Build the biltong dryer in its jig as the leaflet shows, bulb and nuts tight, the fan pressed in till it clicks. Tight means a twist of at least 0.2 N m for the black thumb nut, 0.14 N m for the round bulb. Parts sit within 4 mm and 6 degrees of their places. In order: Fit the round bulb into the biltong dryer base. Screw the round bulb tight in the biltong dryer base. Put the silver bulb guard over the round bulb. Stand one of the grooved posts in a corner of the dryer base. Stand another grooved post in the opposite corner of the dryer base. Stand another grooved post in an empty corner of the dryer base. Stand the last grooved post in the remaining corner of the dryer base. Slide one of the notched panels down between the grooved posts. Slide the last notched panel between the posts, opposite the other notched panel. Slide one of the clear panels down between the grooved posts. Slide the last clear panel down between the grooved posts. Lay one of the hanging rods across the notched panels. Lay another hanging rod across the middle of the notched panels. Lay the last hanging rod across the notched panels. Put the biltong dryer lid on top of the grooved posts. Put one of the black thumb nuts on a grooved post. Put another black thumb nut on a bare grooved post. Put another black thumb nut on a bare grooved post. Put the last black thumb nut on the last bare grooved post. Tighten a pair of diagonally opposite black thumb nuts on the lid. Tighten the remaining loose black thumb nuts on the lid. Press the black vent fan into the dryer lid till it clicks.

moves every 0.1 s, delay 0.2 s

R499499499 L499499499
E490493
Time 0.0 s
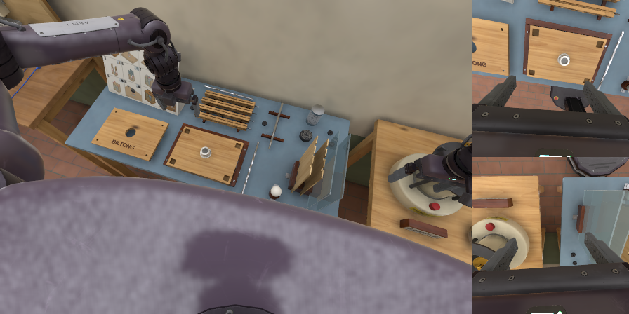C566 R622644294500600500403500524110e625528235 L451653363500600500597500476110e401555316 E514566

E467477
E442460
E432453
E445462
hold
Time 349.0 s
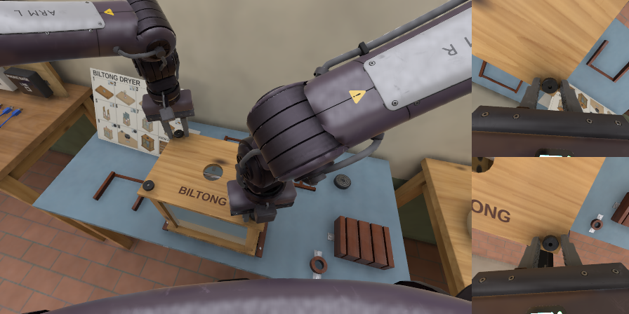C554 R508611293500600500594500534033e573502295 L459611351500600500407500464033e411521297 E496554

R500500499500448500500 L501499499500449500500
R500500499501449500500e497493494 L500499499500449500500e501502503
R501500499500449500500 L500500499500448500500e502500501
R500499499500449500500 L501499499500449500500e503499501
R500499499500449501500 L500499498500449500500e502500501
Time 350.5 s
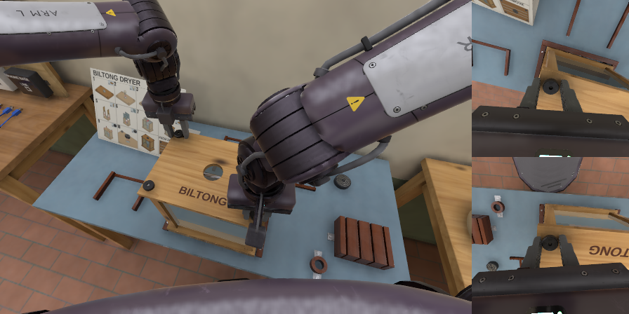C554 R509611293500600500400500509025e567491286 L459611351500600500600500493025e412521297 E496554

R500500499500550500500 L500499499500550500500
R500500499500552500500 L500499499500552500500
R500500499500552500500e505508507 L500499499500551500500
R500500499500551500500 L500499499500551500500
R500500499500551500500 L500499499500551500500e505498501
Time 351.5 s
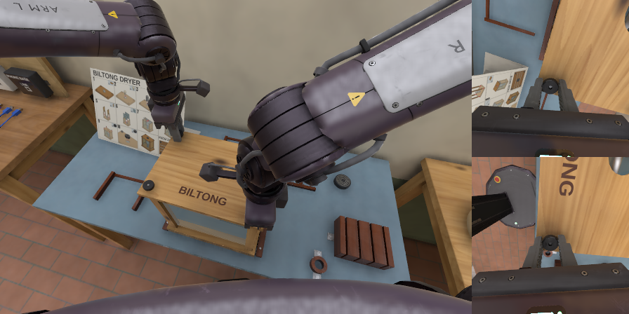C554 R508611293500600500530500596025e571499293 L459611351500600501473501404025e414515295 E496554

R500500499500552500500 L500499499500551501500e502503503
R500500499500551500500 L500499499500552501500
R500500499500551500500e503507505 L500499499500551501500e503501502
R500500498500552501500 L500499498500551501500e503502502
R500500498500552500500 L500499499500551501500e502502502
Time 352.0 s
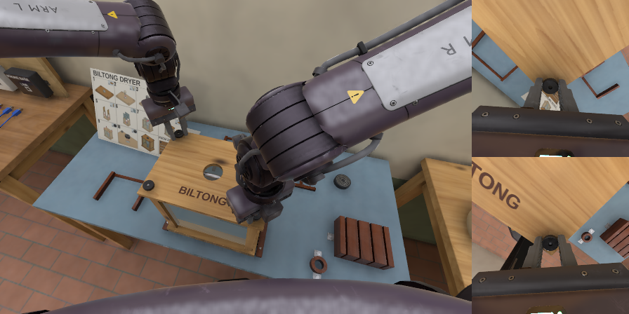C554 R508611293500600500596500529025e573503296 L459611351500600500405500469025e415515295 E496554

R500500499500551500500 L500499499500552501500
R500500499500551501500 L499499499500552501500e504500502
R500500499500552501500 L500499498500551501500e501504503
R500500499500551500500 L500499498500551501500
R500500499500551500500e502507503 L500499499500551501500e504500501
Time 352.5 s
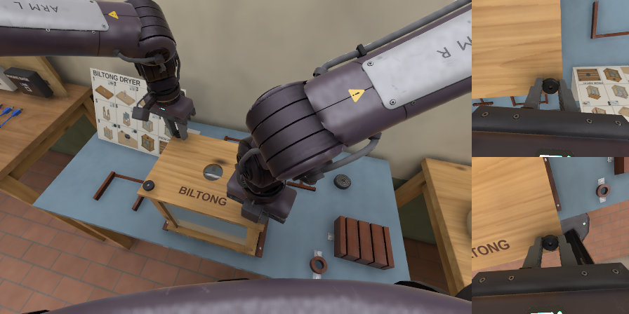C554 R508611293500600500577500436025e575507299 L459611351500600500421500561025e414515296 E496554

R501500499500552500500 L500499499500551501500
R500500499500552500500 L500499499501551500500e501503502
R500500499500551500500 L500499499501552500500
R500500499500551500510e502506504 L500499499500552500510
R500500499501552500508 L500499499501551501508
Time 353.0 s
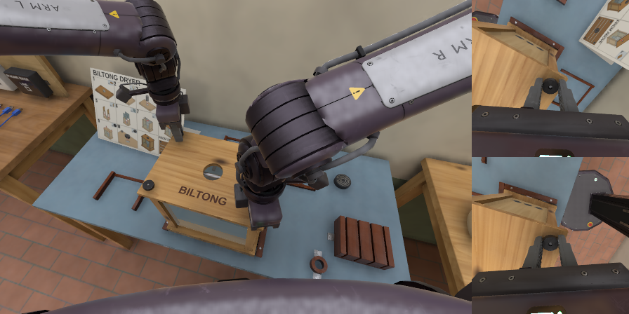C554 R508611293500600500490500400025e576511301 L459611351500600500506500600025e415514295 E496554

R500500499500548500500 L500499499501548500500
R500500499500530500500 L500499499500530500500
L500499499500510500500
hold
hold
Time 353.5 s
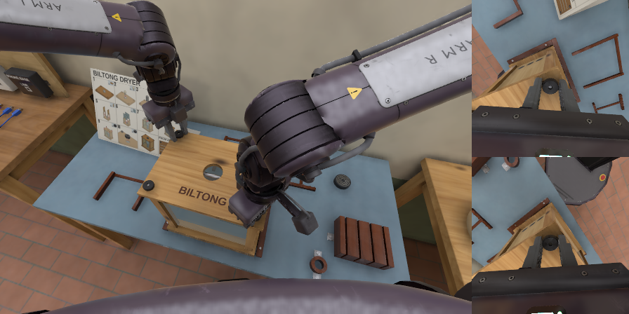C554 R508611293500600500425500434034e576514303 L459611351500600500573500568033e418510294 E496554

hold
hold
R501499499500478500500e500495497 L500499499500478500500
R500499499500457500500 L500500499500457500500
R500499499500449500500e499493496 L500500499500449500500
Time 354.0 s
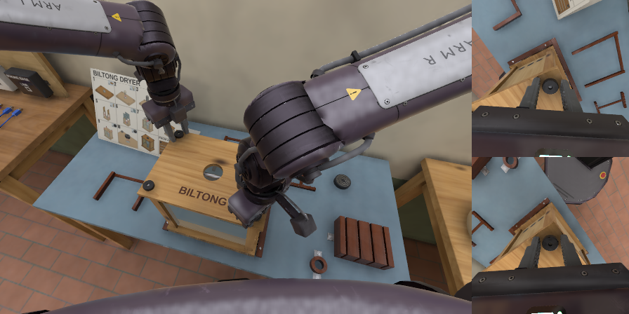C554 R508611293500600500434500425033e576513302 L459611351500600500563500577033e417511294 E496554

R500500499500449500500 L499500499500449500500
R500500499500449500500e499493496 L500500498500449500500
R500500498500448500500 L500499498501449500500
R501499498501448500500 L500499499501449500500
R500499498500449500500e498492496 L500499498500449500500
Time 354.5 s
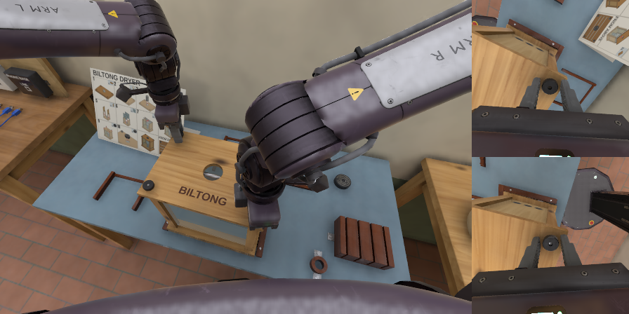C554 R509611293500600500525500403033e575509300 L459611351500600500472500596033e413517296 E496554

R500500499500449500500 L500499499500448500500
R500499500500449500500 L500500499500448500500e502503503
R500499499500449500500 L501500498500449500500
R501499499501448500500e498493495 L501499498500449500500e503499501
R501500498500448500500 L500500499500449500500
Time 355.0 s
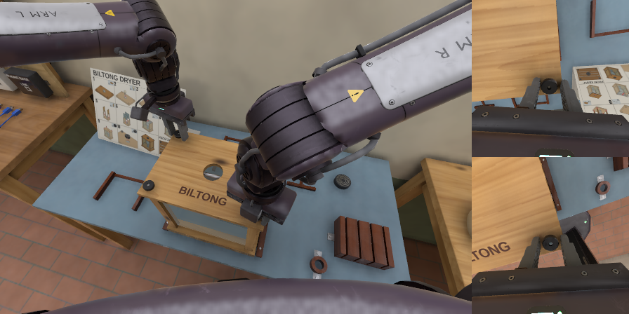C554 R508611293500600500594500466033e574506298 L459611351500600500405500530033e411522297 E496554

R500499499500449500500e497493495 L501498499501449500500e503499501
R500499500500449501500 L500500498500449500500e502499501
R500500499500449500500 L500499499500449500500e503498501
R500500498500449500500 L500500499500449500500
R500499499500448500500 L500499499500449500500e502502501
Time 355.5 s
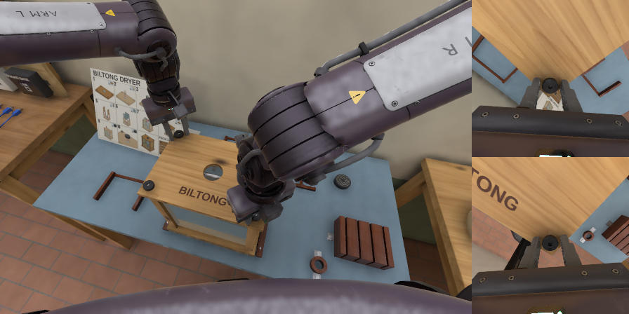C554 R509611293500600500580500560033e572501295 L459611351500600500421500438033e412521297 E496554

R500499499500448500500e497492493 L500499499500448500500e503500501
R500500499500449500500 L501498499501448500500e503499501
R501499499501449500500 L500500498500449500500e502500501
R500499499500449501500 L500500498500449500500e502500501
R500500499500448500500 L500499499500449500500e503501502
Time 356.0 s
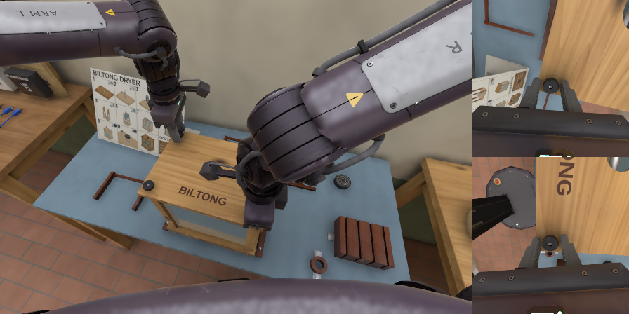C554 R509611293500600500495500600033e570497292 L459611351500600500507500400033e412521297 E496554

R500500499500449500500 L501499499500449500500e501503502
R500499499500449500500 L500500499500448500500e501502501
R500499499500448500467 L500500499500448500467e501501501
R501499498500448500500 L501499498500449500500e503499501
R501500498500453500500 L500499498500453500500
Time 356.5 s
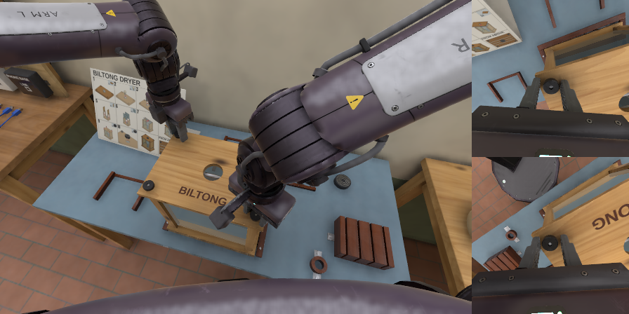C554 R508611293500600500420500560033e568494289 L459611351500600500582500442033e412521297 E496554

R501500499500471500500 L500499499501471500500
R500499499500493500500 L500499499500493500500
R500499499500520500500 L500499499500520500500e504496500
R500499499500541500500 L500499499500541500500
R500499499500550500500e504507507 L500499499500550500500e507489498
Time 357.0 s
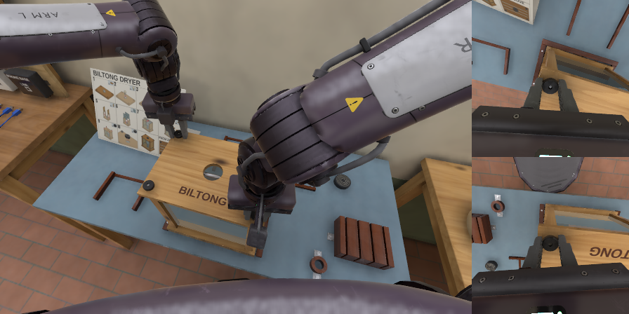C554 R509611293500600500402500522025e567492287 L459611351500600500598500480025e412521298 E496554

R500499499500552500500 L500499499500552500500
R500499499500552500500 L500499499500551500500
R500499499500551500500e504508507 L500499499500551500500
R500499499500551500500 L500499499500551500500
R500499499500552500500 L500499499500551500500e504498501
